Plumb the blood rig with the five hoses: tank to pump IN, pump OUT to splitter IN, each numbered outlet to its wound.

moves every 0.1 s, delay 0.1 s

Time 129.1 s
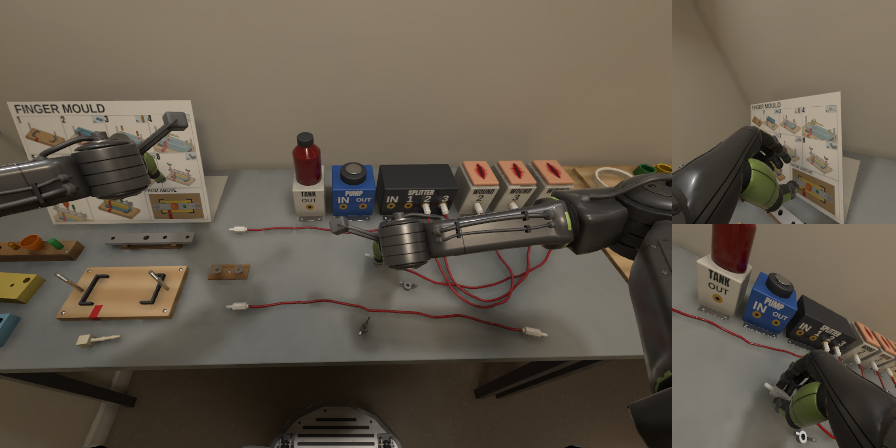C550 R525630337489599500533504594009t516537624i521561625m503561625r488556622l472557609e596563305 L410590361491588546575537445025t515473624i521434625m504433625r488433621l473431609e377544273 E500550

R511486503496516505500e504494498
R512486503496517505500e504493498
R513487504496517505500
R513490504495517505500
R513494504495517504500
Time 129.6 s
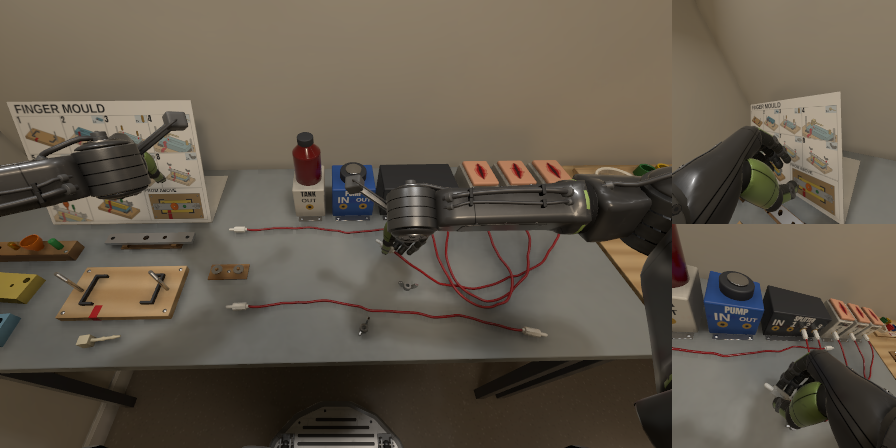C550 R530623339479598497560515579009t516537623i521561625m503561625r488557622l472557609e599560303 L410590361491588546575537445025t515473624i521434625m504433625r488433621l473431609e377544273 E500550

R514497506496517504500
R515501507496517505500
R516504507496517505500
R516505507496517505500
R516505507496517505500e505503496
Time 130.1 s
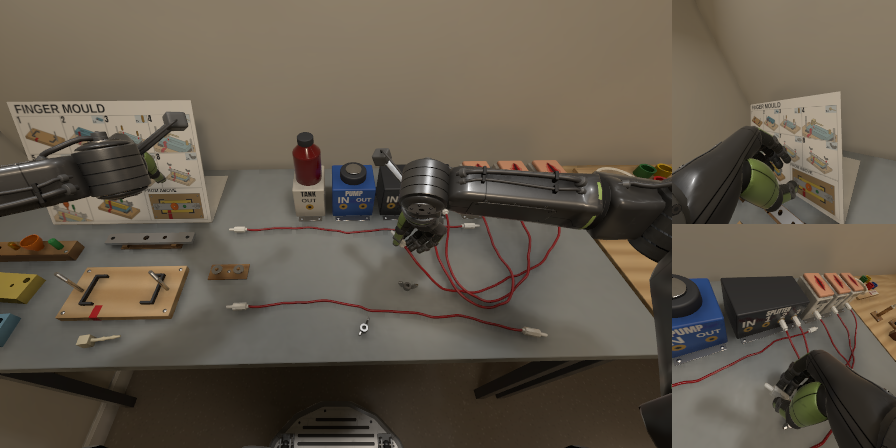C550 R537622343469595497580527554009t516537623i521561625m503561625r488557622l472557609e602562301 L410590361491588546575537445025t515473624i521434625m504433625r488433621l473431609e377544273 E500550

R515505507496516505500e504500497
R515505507496516504500
R515507506496517504500
R514508505496516504500
R513508505497513504500
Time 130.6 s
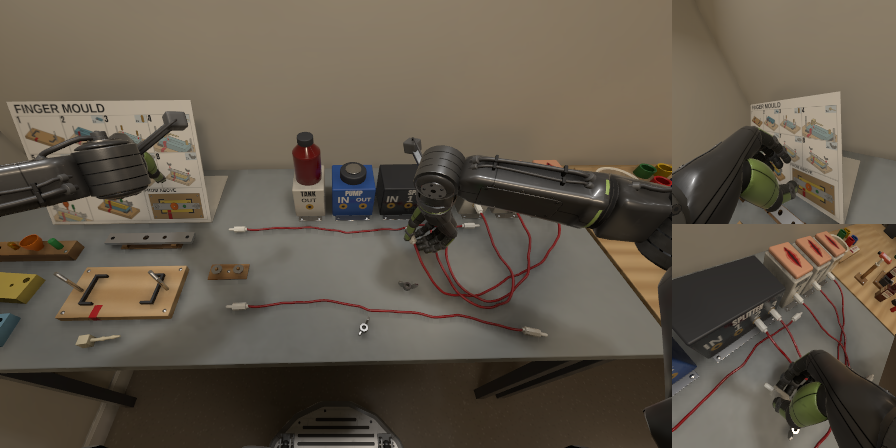C550 R545626347460592501589538524009t516537623i521561625m503561625r488557622l472557609e605563299 L410590361491588546575537445025t515473624i521434625m504433625r488433621l473431609e377544273 E500550

R512508504498511503500
R510506502499507502500
R507504501499503501500
hold
R501500500
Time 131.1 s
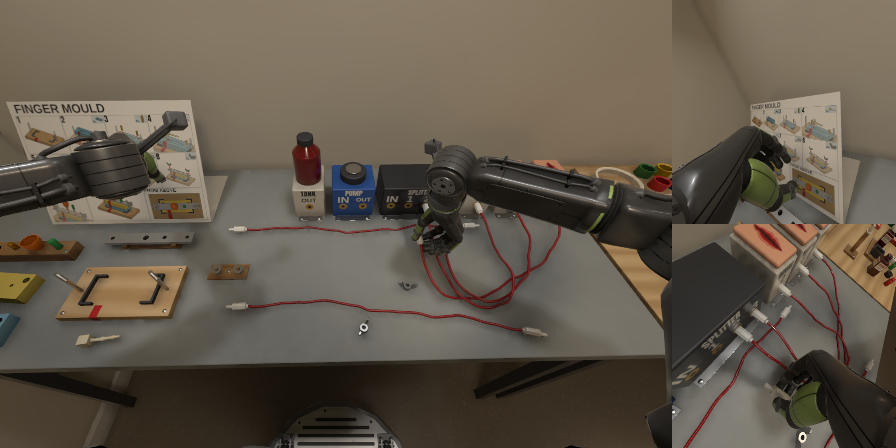C550 R551630350456590505590543507009t516537623i521561625m503561625r488556622l472557609e606566297 L410590360491588546575537445025t515473624i521434625m504433625r488433621l473431609e376544273 E500550

hold
hold
R500500505
R499502512
R499505523
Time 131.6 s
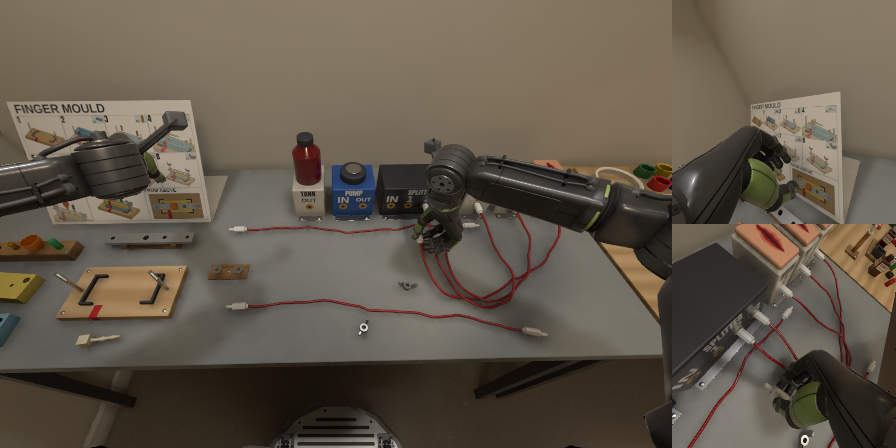C550 R551630352456590505590543507009t516537623i521561625m503561625r488557622l472557609e606566298 L410590361491588546575537445025t515473624i521434625m504433625r488433621l473431609e376544273 E500550

R499506531
R499506532
R499504529501500500500
R500501523e483500510
R500499517e487498507
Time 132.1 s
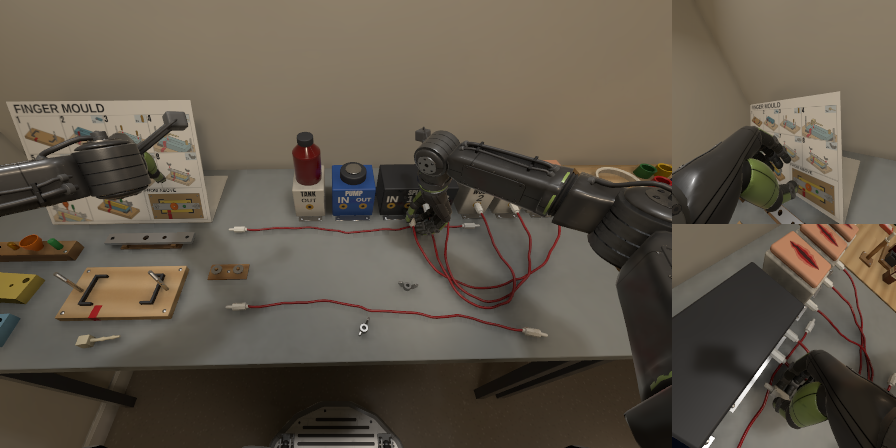C550 R550634367456590504590543507009t516537624i521561625m503561625r488557622l472557609e596568304 L410590360491588546575537445025t515473624i521434625m504433625r488433621l473431609e377544273 E500550

R501499513e489499506
R501500510e491499505
R501499506
R501499504
hold
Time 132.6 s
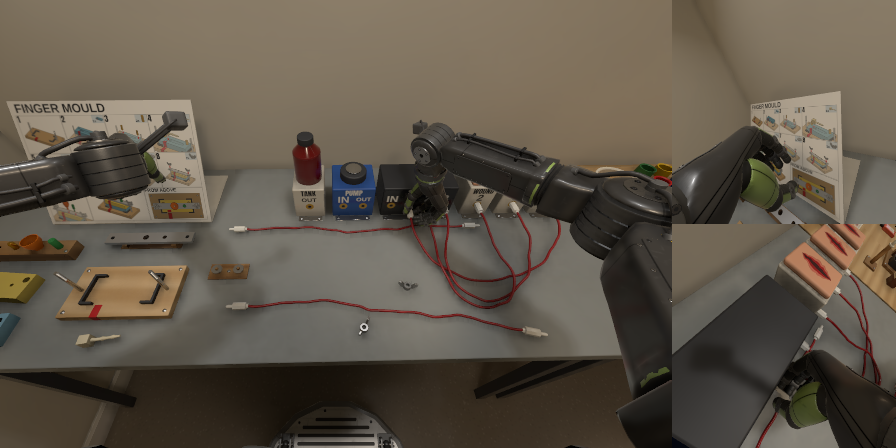C550 R550633373457590505590543507009t516537623i521561625m503560625r488556622l472557609e591567307 L410590361491588546575537445025t515473624i521434625m504433625r488433621l473431609e377544273 E500550

hold
hold
R500499502500501501500t505540477i499476490m502488495
R500499505499502501500t506541475i499475489m502487494
R500499506499502501500
R500500508500502501500t506541475i500474489
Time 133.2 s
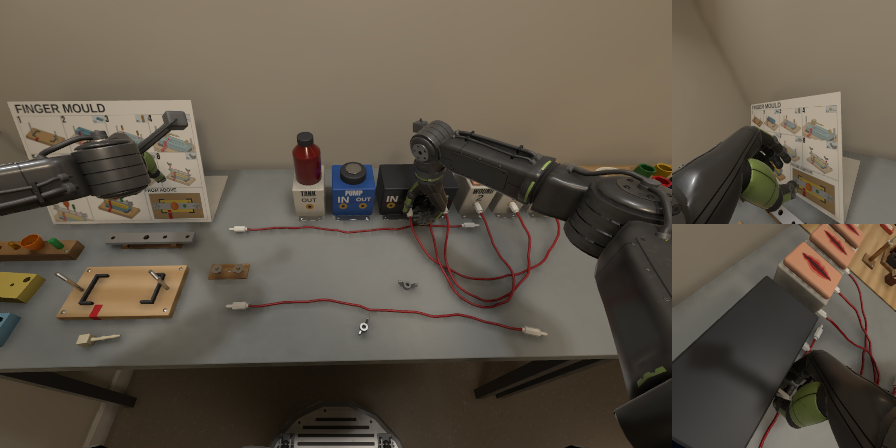C550 R550633375456590505590543504008t515538623i520562625m504561625r488556622l472557609e590567308 L410590361491588546575537445025t515473624i521434625m504433625r488433621l473431609e377544273 E500550

R500500509500502501500
R500500510499502500500
R500500511499502501500
R500500512500502501500
R500500513501502501500
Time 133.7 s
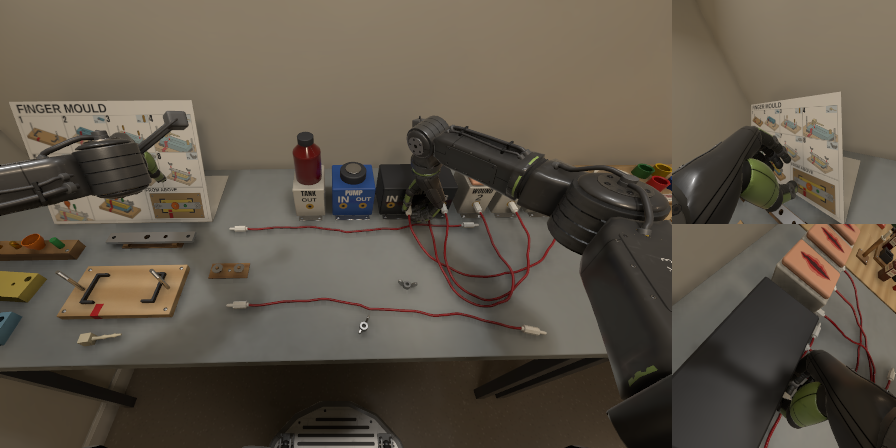C550 R549633377457590504590543497008t513539623i518562625m503561626r488557622l472557609e585567311 L410590361491588546575537445025t515473624i521434625m504433625r488433621l473431609e377544275 E500550

R500499515501502502500
R500499517501502502500
R499499518501502501500
Rm502484493r501491496l500499500
hold
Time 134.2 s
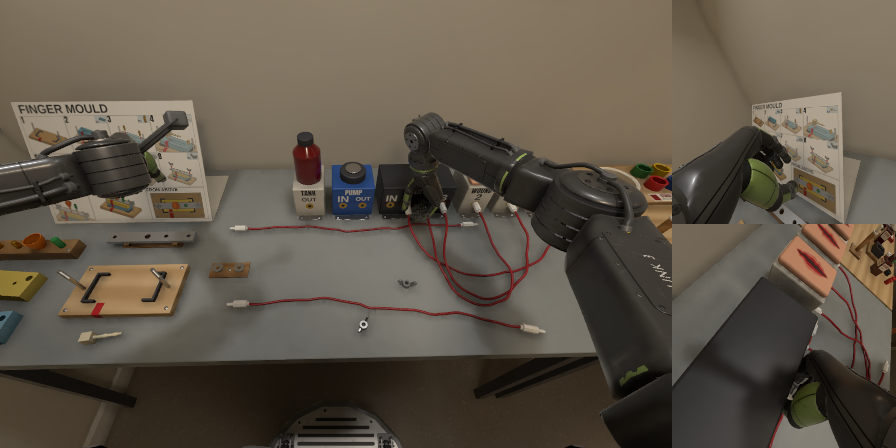C550 R549633379458591503590542490008t510540622i517563626m503563626r487559623l472557609e580568314 L410589362491588547575537445025t515473624i521434625m504433625r488433621l473431609e377544276 E500550

R500499516
hold
hold
R498498516503500502500
R497498515502502502500
R496497514501502503500
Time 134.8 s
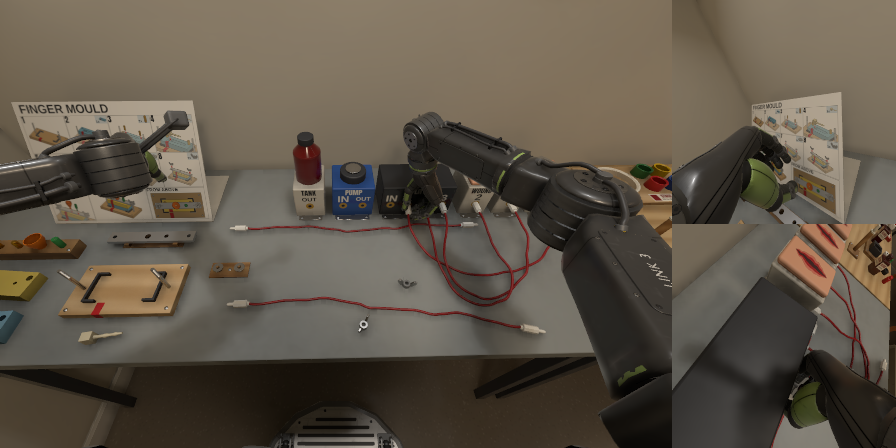C550 R549633379458591503590542488008t509540622i517563626m503564627r487559623l472556609e579568314 L410590362491588546575537445025t515473624i521434625m504433625r488433621l473431609e377544276 E500550

R495496513501502503500
hold
hold
R497496513
R499495513504498501500
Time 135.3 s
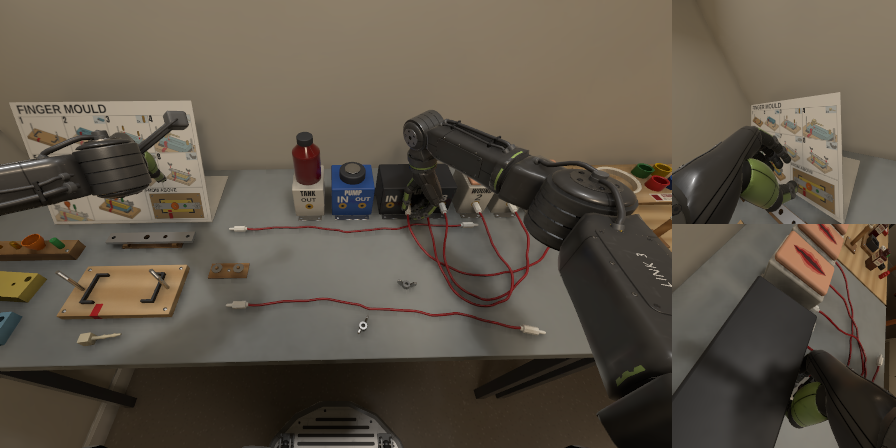C550 R549633379457590503589543484008t509541622i517563626m504564627r486560623l472556609e577568314 L410589361491588546575537445025t515473624i521434625m504433625r488433621l473431609e376544275 E500550

R502494513505497501500
R503494513
R503494514
hold
hold
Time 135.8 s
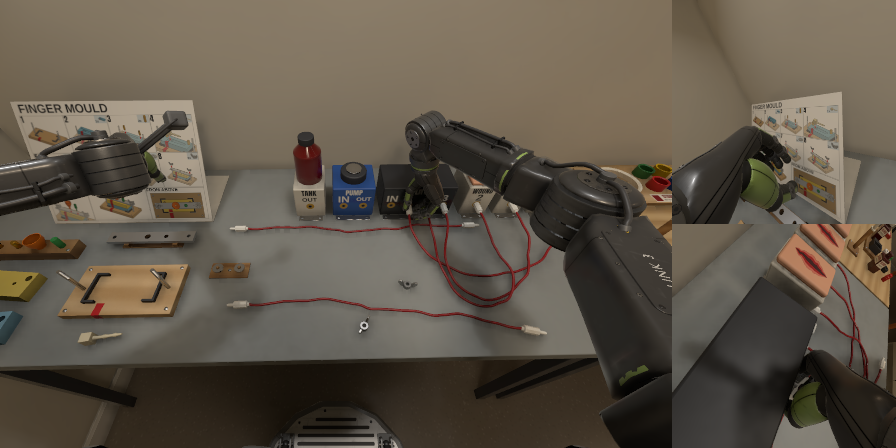C550 R550633379457590503589543487008t509541622i517563626m504564627r486559623l472556609e580568313 L410590361491588546575537445025t515473624i521434625m504433625r488433621l473431609e377544275 E500550

R504496514504498501500
R505499514505496501500
R506501514505496501500t512539476i503472488m501482492r502491496
R506503514504497501500
R506503514504497502500
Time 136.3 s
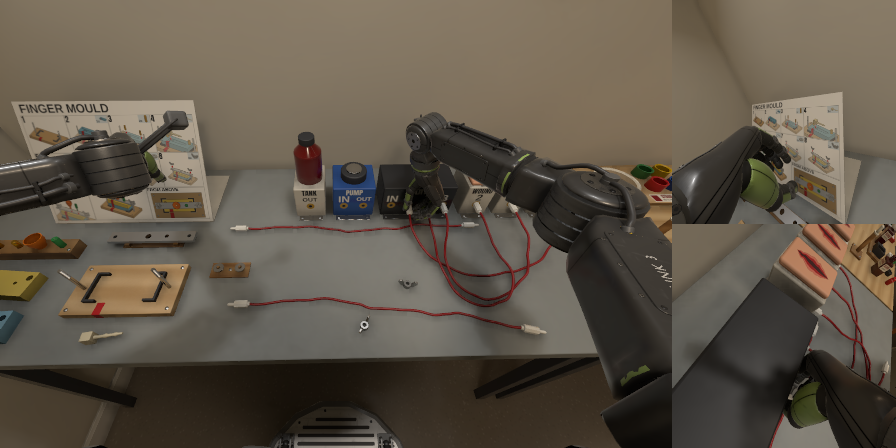C550 R550633379457590503590543491008t509540622i518563626m503563627r487559622l472556609e581568313 L410590362491588547575537445025t515473624i521434625m504433625r488433621l473431609e377544276 E500550

R506503514503498502500
Rt512541475i501471487r501493497l500499500
hold
R505503513
R503504513503500502500
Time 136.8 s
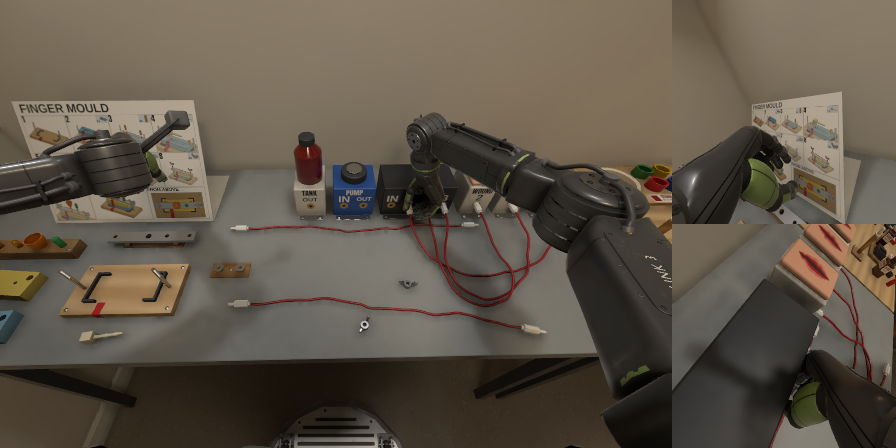C550 R550633380458590503590543492008t508539623i518562626m502562627r487558622l472555609e581568313 L410590362491588546575537445025t515473624i521434625m504433625r488433621l473431609e378544276 E500550

R500504513502501502500
R498505512501501502500
R496505512501501503500
hold
R497505511
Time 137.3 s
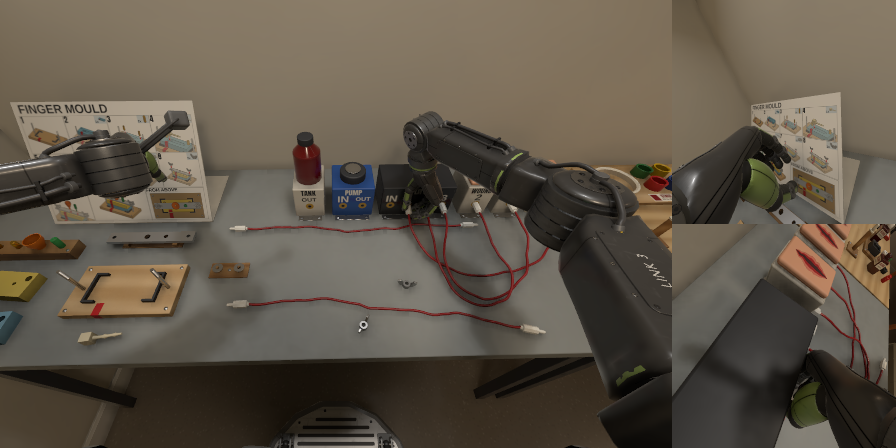C550 R549633380458591504590542487008t507540622i518562626m502563627r487560622l472555609e578568314 L410590362491588546575537445025t515473624i521434625m504433625r488433621l473431609e377544276 E500550

hold
hold
R498504507504496503500
R499503503505494503500
R500503500505493502500
R500503497504493502500
